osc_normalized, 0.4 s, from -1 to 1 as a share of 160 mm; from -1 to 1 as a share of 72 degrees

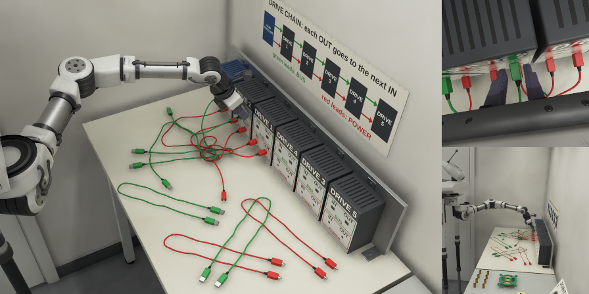R 912 214 116, 50 2 -87, 5 -100 0, 27. Base. Camera 337 -820 1053, 32 66 -68, 90 -43 1

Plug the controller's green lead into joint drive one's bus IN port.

[-0.097, 0.024, 0.098, 0.000, 0.000, 0.024, 0.52, 0.000, 0.000, 0.000]
